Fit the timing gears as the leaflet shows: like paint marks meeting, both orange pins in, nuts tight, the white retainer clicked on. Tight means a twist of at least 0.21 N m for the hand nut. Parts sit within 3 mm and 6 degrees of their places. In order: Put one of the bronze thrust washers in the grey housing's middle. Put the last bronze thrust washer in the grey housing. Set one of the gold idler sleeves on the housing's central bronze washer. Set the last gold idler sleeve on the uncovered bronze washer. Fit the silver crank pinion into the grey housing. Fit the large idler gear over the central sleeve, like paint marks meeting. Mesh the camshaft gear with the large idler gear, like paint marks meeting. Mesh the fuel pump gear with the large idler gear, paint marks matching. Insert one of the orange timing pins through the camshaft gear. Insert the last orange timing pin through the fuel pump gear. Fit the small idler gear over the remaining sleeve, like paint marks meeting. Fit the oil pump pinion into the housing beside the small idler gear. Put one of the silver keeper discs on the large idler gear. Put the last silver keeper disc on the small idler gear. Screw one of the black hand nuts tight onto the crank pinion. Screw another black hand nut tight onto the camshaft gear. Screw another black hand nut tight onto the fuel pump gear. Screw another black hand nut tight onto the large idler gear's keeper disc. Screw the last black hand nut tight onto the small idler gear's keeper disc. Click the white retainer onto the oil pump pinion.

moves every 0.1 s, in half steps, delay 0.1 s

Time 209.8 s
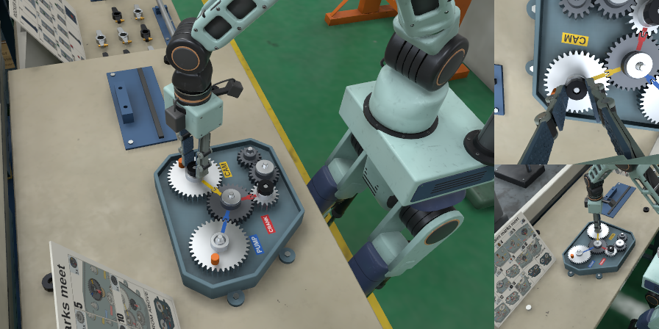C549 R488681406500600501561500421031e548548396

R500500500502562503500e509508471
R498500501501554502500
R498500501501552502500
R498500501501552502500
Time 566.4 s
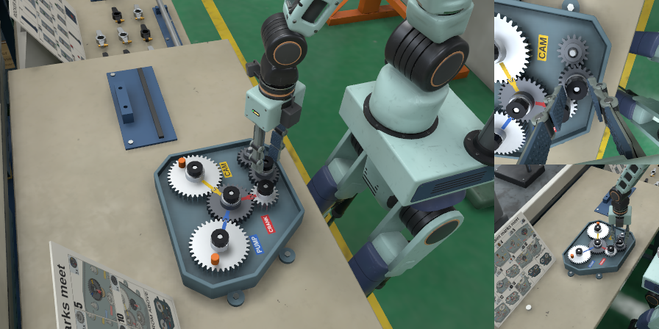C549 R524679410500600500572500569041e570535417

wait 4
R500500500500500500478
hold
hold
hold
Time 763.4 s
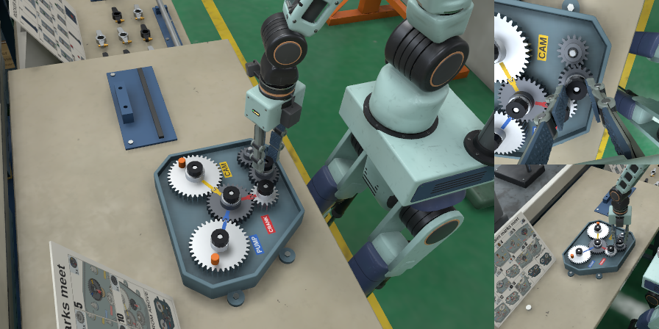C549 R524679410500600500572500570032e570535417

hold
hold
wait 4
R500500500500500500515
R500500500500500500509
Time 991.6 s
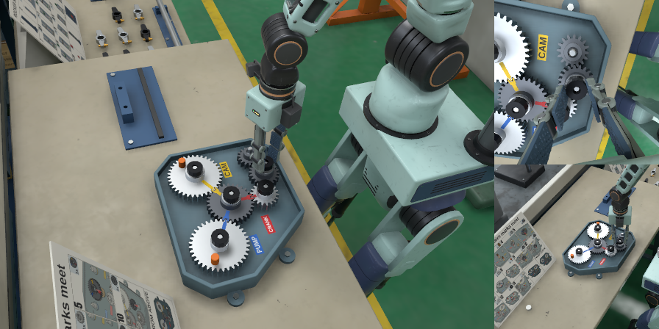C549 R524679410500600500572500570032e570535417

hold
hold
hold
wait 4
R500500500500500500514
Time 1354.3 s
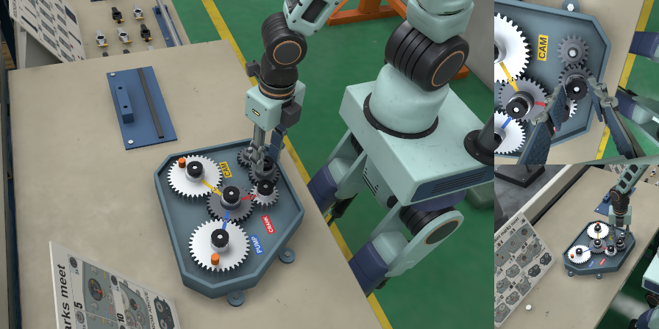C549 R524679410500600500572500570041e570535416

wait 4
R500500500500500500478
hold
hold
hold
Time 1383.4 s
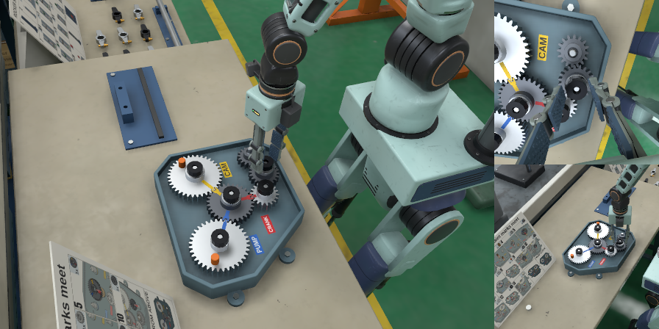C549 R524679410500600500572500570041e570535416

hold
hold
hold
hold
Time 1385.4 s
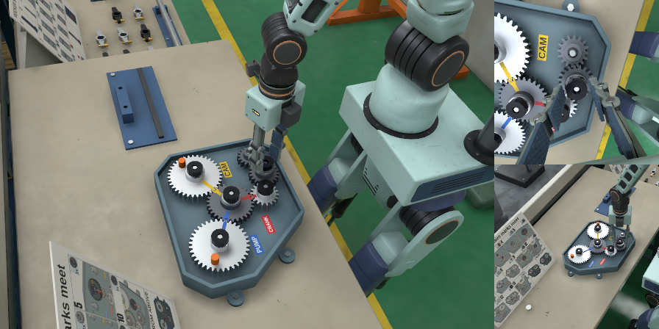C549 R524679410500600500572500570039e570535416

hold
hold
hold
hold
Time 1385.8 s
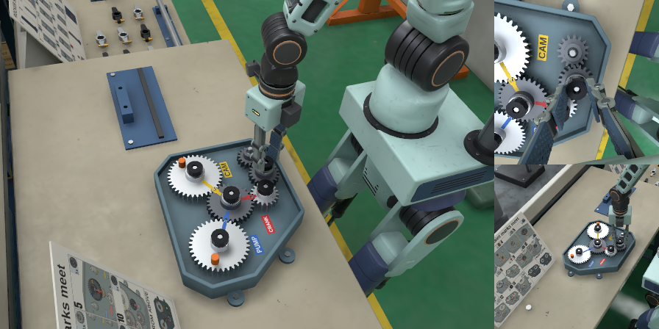C549 R524679410500600500572500570031e570535416

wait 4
R500500500500500500515
R500500500500500500509
hold
hold
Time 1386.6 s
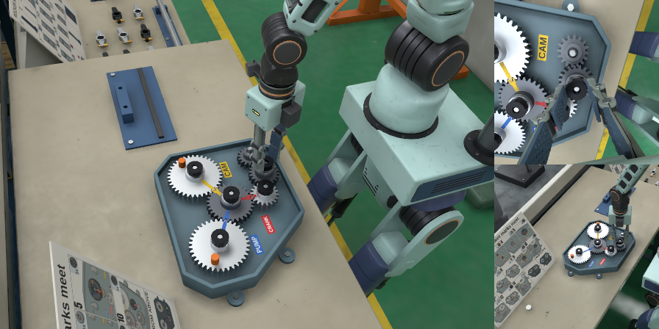C549 R524679410500600500572500570038e570535416

hold
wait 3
R500500500500500500478
hold
hold
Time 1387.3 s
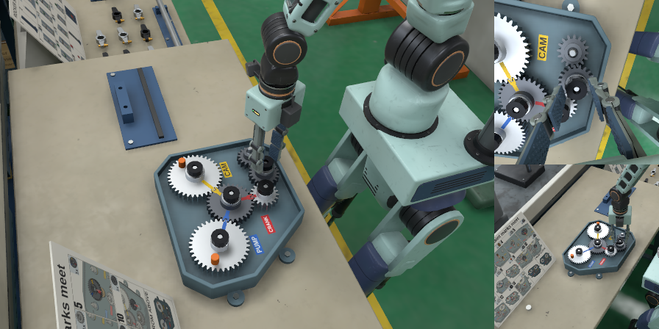C549 R524679410500600500572500570037e570535416

hold
hold
hold
hold
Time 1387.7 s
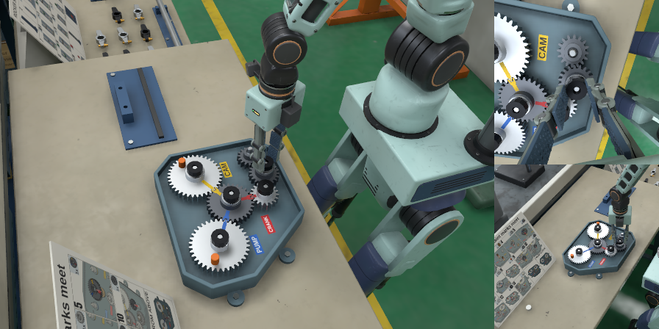C549 R524679410500600500572500570031e570535416

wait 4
R500500500500500500514
R500500500500500500509
hold
hold
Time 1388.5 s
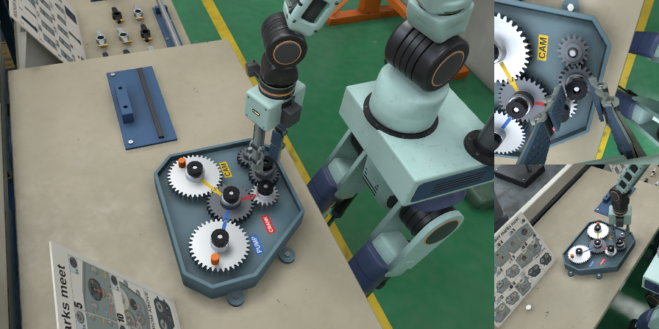C549 R524679410500600500572500570042e570535416

hold
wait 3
R500500500500500500478
hold
hold
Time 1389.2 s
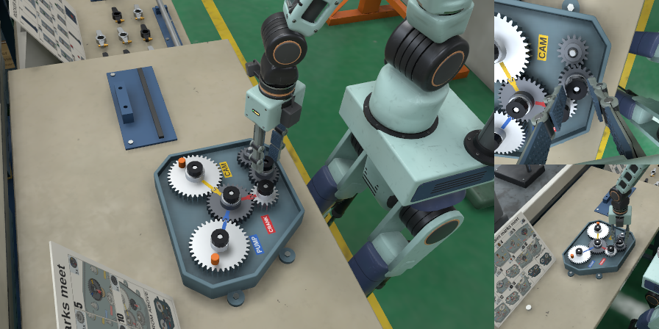C549 R524679410500600500572500570033e570535416

hold
hold
hold
hold
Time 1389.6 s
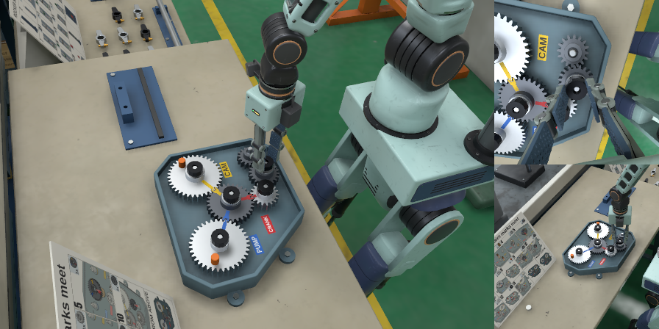C549 R524679410500600500572500570031e570535416

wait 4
R500500500500500500514
R500500500500500500509
hold
hold
hold
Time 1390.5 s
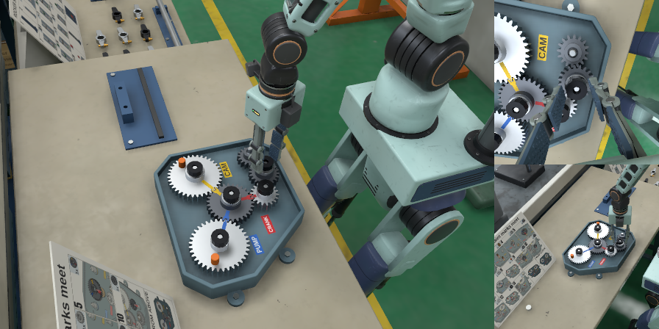C549 R524679410500600500572500570041e570535416

hold
hold
hold
R500500500500500500478
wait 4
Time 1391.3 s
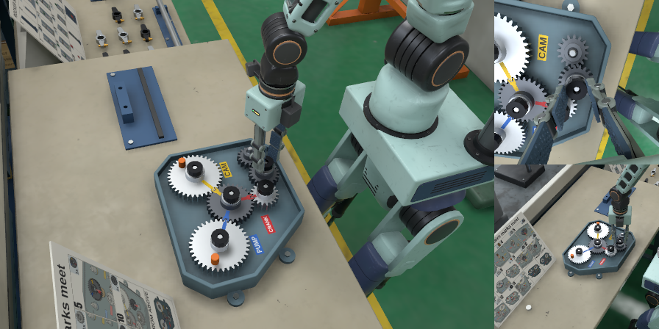C549 R524679410500600500572500570032e570535417

hold
hold
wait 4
R500500500500500500515
R500500500500500500509
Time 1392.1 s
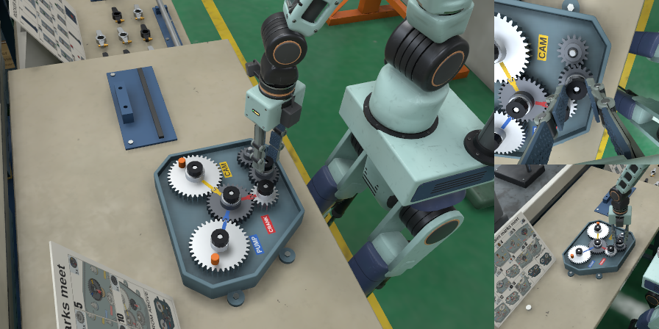C549 R524679410500600500572500570031e570535416

hold
hold
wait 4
R500500500500500500478
hold
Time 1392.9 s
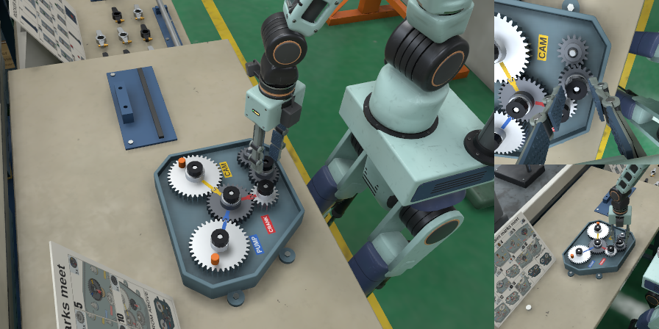C549 R524679410500600500572500570040e570535416

hold
hold
hold
hold
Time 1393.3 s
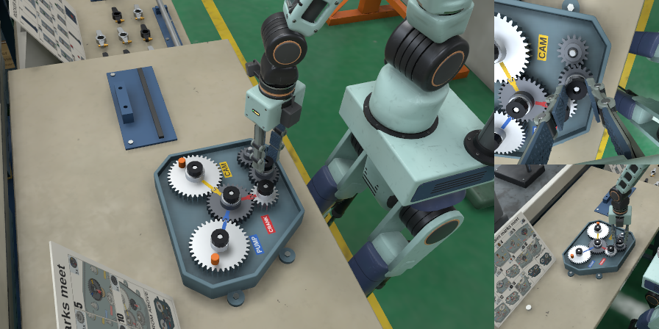C549 R524679410500600500572500570032e570535416

hold
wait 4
R500500500500500500515
R500500500500500500509
hold
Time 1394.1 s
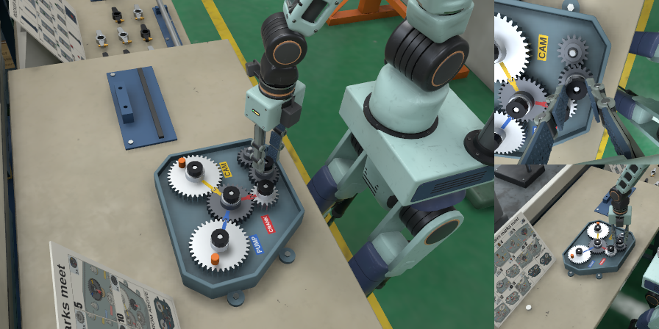C549 R524679410500600500572500570034e570535416

hold
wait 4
R500500500500500500478
hold
hold
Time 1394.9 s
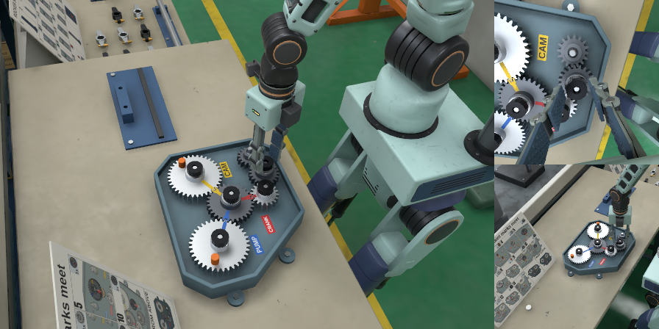C549 R524679410500600500572500570039e570535416

hold
hold
hold
hold
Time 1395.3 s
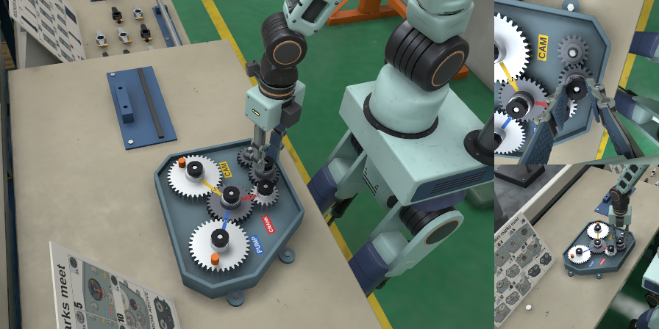C549 R524679410500600500572500570031e570535416

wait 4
R500500500500500500514
R500500500500500500509
hold
hold
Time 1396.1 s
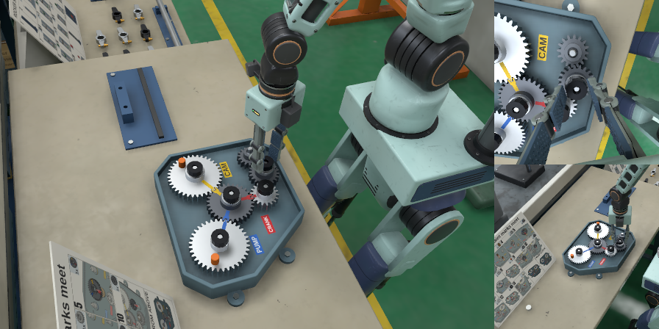C549 R524679410500600500572500570041e570535416

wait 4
R500500500500500500478
hold
hold
hold
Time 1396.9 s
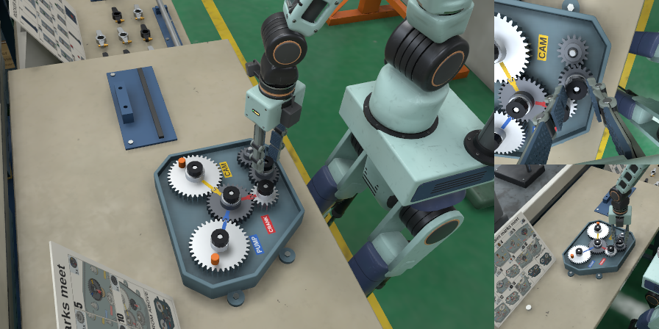C549 R524679410500600500572500570032e570535416

hold
hold
hold
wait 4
R500500500500500500514
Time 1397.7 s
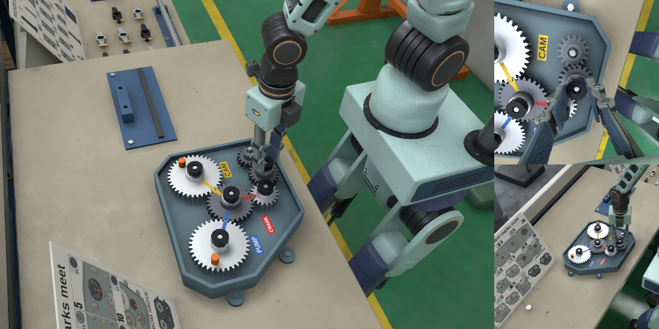C549 R524679410500600500572500570031e570535416

R500500500500500500509
hold
hold
hold
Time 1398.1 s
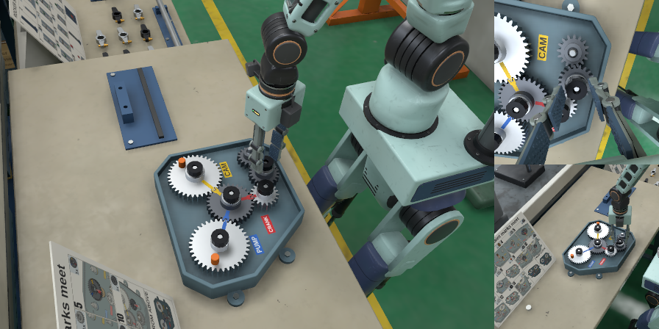C549 R524679410500600500572500570041e570535416

hold
hold
hold
R500500500500500500478
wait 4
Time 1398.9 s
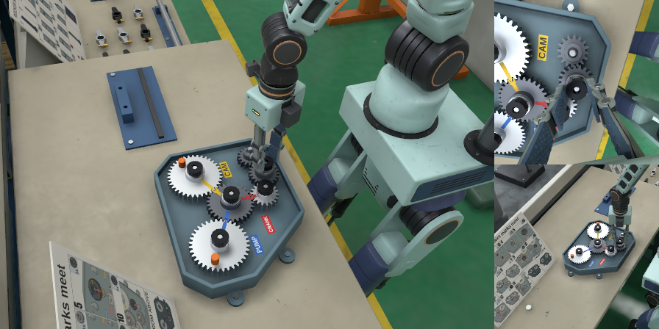C549 R524679410500600500572500570032e570535417

hold
hold
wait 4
R500500500500500500515
R500500500500500500509
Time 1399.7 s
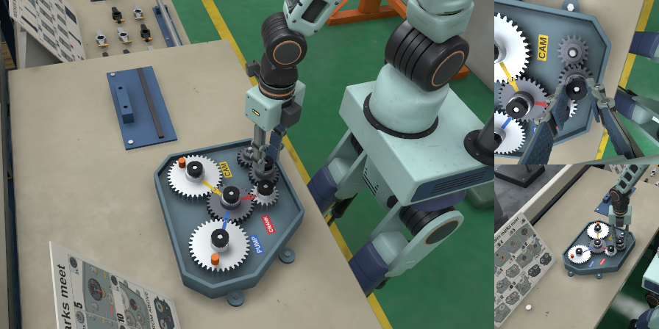C549 R524679410500600500572500570031e570535416

hold
hold
hold
hold
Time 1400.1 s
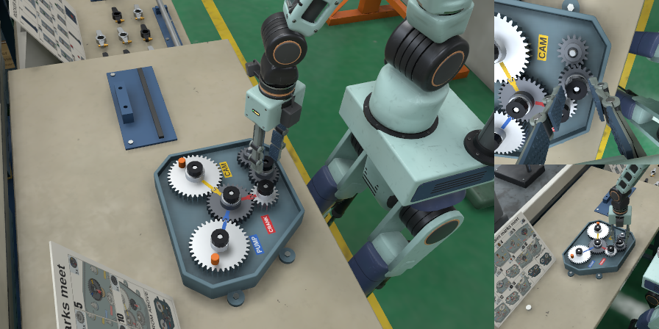C549 R524679410500600500572500570040e570535416

hold
hold
R500500500500500500478
hold
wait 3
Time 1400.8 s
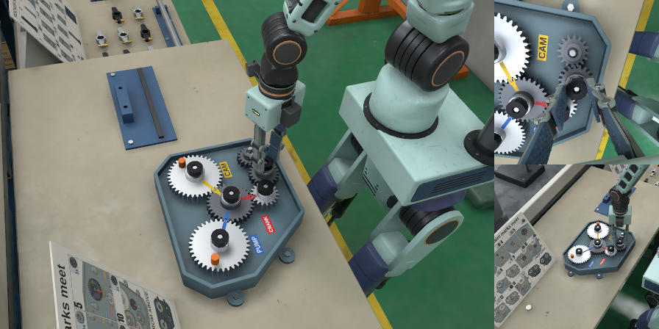C549 R524679410500600500572500570032e570535417

hold
hold
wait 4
R500500500500500500514
R500500500500500500509
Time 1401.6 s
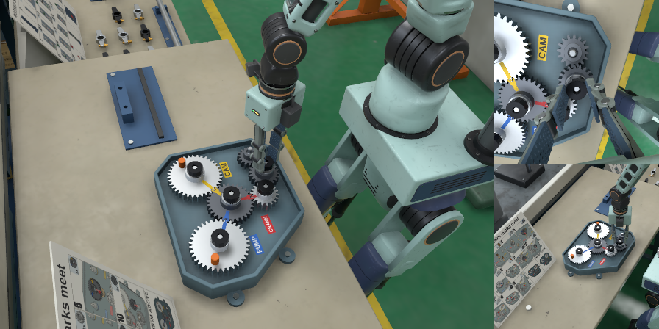C549 R524679410500600500572500570031e570535416

hold
hold
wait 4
R500500500500500500478
hold
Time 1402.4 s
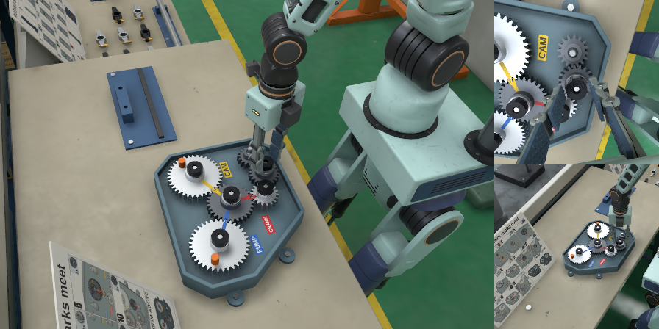C549 R524679410500600500572500570041e570535416

hold
hold
hold
hold
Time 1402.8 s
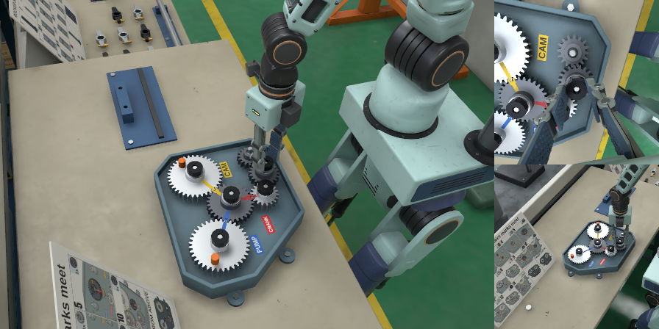C549 R524679410500600500572500570032e570535416

hold
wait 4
R500500500500500500514
R500500500500500500509
hold
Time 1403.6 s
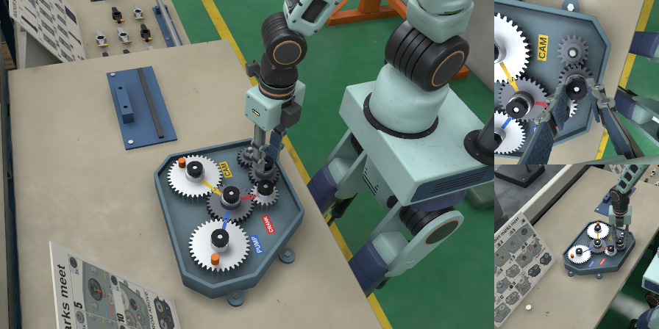C549 R524679410500600500572500570034e570535416

hold
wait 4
R500500500500500500478
hold
hold
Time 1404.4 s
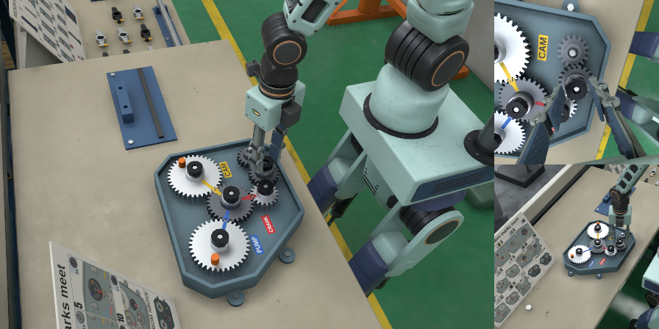C549 R524679410500600500572500570040e570535416

hold
hold
hold
hold
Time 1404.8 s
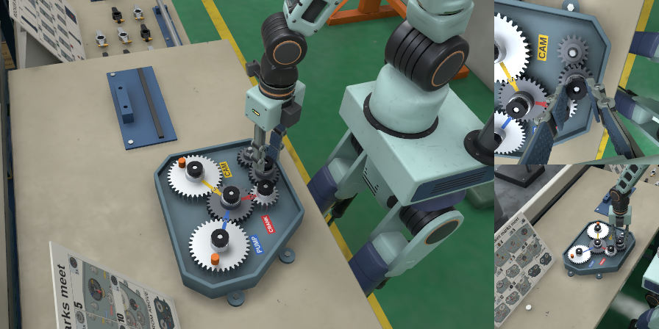C549 R524679410500600500572500570031e570535416

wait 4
R500500500500500500514
R500500500500500500509
hold
hold
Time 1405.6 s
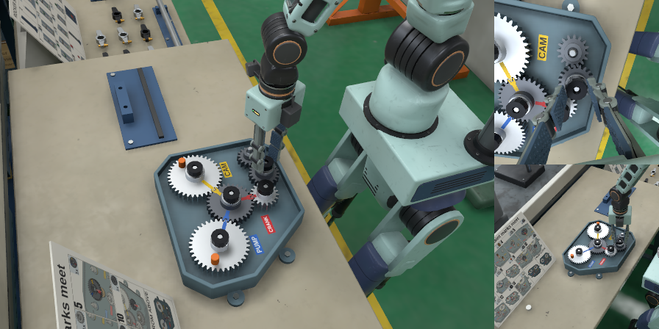C549 R524679410500600500572500570040e570535416

hold
hold
hold
hold
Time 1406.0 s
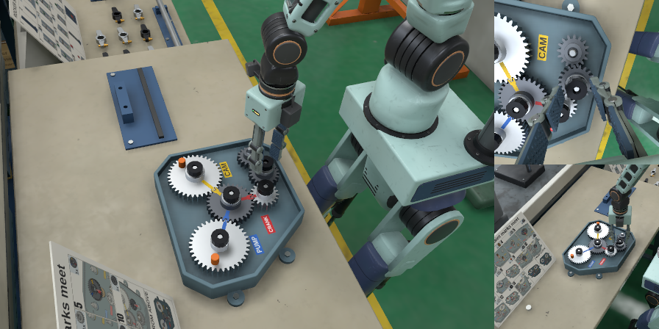C549 R524679410500600500572500570041e570535416

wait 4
R500500500500500500478
hold
hold
hold
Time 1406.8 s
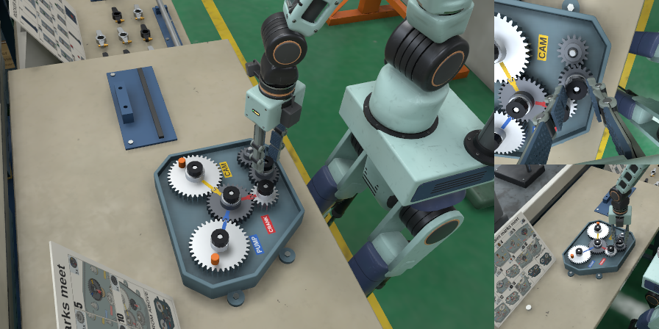C549 R524679410500600500572500570032e570535416

hold
hold
hold
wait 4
R500500500500500500515
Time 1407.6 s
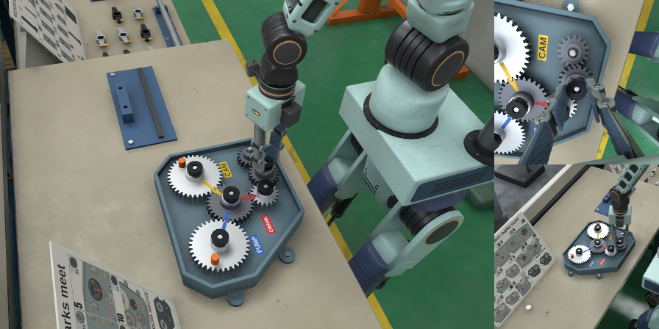C549 R524679410500600500572500570031e570535416

R500500500500500500509
hold
hold
hold
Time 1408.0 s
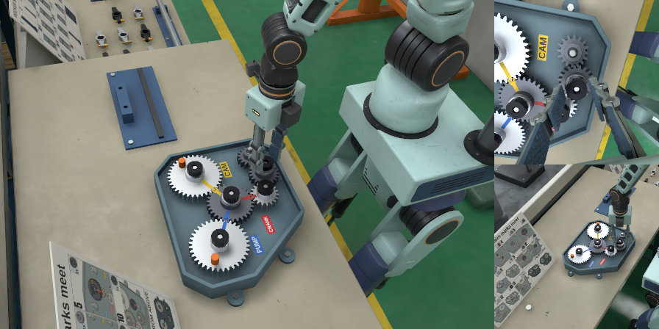C549 R524679410500600500572500570041e570535416

hold
hold
hold
R500500500500500500478
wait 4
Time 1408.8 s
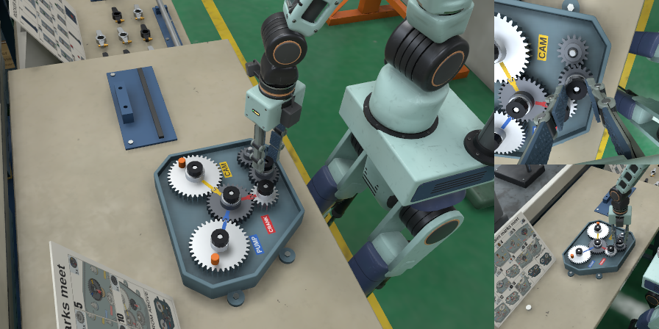C549 R524679410500600500572500570032e570535417

hold
hold
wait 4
R500500500500500500515
R500500500500500500509
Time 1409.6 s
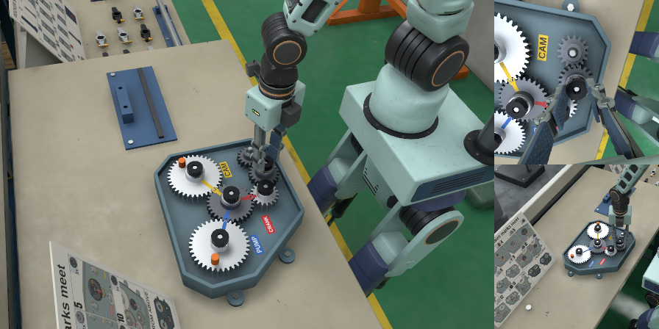C549 R524679410500600500572500570031e570535416

hold
hold
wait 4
R500500500500500500478
hold
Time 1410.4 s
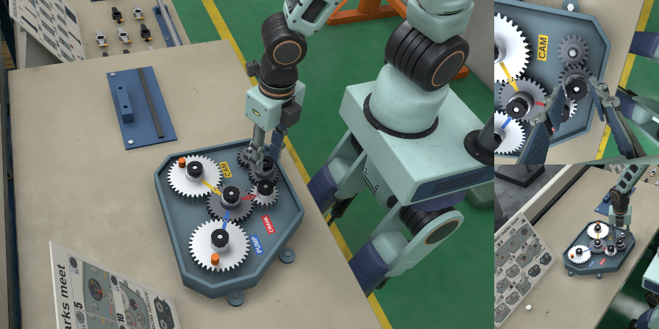C549 R524679410500600500572500570041e570535416

hold
hold
hold
hold
